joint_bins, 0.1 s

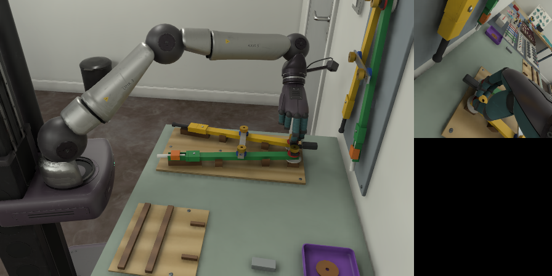R joints -22 56 -28 43 -13 95 105, 671 14 62, 0 0 -100, -21 -98 0, 9, tips 22 37 123, 23 57 124, 5 64 126, -10 43 56, -22 42 51. Torso joints 492. Base. Camera 335 -785 593, 9 83 -54, 99 -12 -1

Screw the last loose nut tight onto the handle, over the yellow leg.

128 128 128 128 128 128 128 36 126 123 129 128 130 128 128 132 129 128 128 128 128 128 128 128 128 128 128
